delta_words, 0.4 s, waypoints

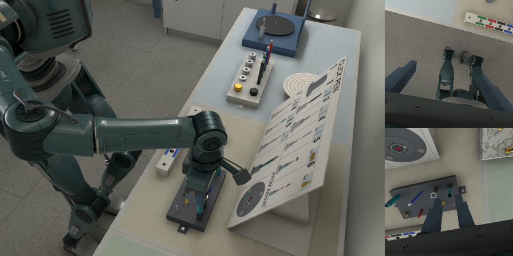R 48 680 468, 1 100 1, -35 1 -94, 24. L -56 465 962, 0 100 0, -35 0 -94, 110. Base. Camera 803, 3 70 71, 100 -4 0

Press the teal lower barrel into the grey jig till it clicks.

R left 3 down 34
